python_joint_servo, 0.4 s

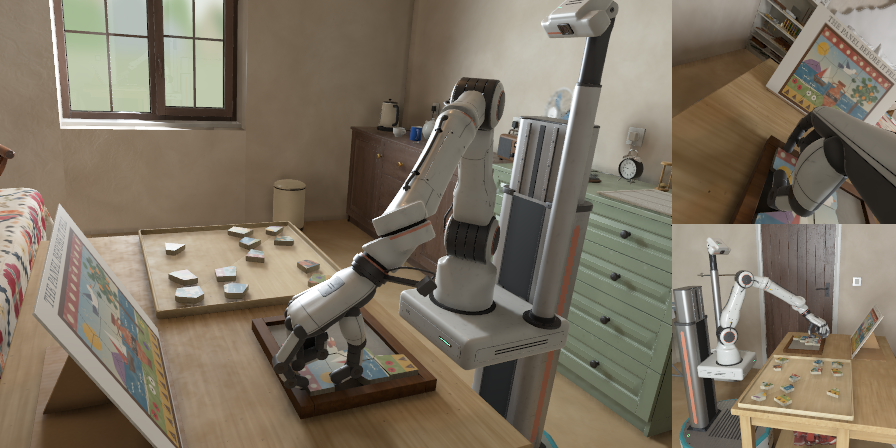R joints -36 16 106 -54 40 63, 609 316 24, 3 2 -100, 100 -8 3, 21, tips 24 37 155, 24 95 157, 9 63 89, -15 61 80, -31 60 73. Torso joints 324. Base. Camera 931 988 529, -42 -86 -30, -90 43 7
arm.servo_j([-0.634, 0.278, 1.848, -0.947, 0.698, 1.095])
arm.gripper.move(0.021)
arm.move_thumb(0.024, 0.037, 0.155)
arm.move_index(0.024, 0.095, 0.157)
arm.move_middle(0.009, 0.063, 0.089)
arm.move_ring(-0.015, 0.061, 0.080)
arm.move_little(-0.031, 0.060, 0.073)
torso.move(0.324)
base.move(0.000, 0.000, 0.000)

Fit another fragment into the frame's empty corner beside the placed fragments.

arm.gripper.move(0.025)
arm.move_thumb(0.024, 0.033, 0.155)
arm.move_index(0.024, 0.098, 0.157)
arm.move_ring(-0.015, 0.061, 0.081)
arm.move_little(-0.030, 0.059, 0.073)
